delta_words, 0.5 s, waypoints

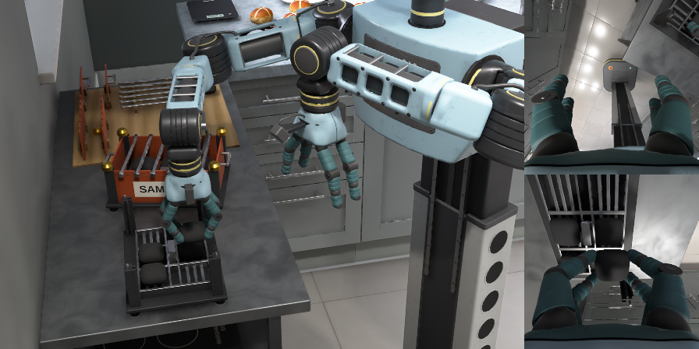R -164 844 1212, 1 100 1, 98 -1 18, 37, tips 19 -26 130, 19 27 131, -19 27 131, -19 -25 131. L 69 664 1084, 0 100 0, -58 0 81, 112, tips 19 66 131, 19 -66 131, -19 -66 131, -19 66 131. Base. Camera 960, -2 51 86, 100 4 0

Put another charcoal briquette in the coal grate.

R down 25 near 33 tipnear 1 close 15t500515495i500477492m500477492r500522492 L right 0 tipaway 0 B500500500
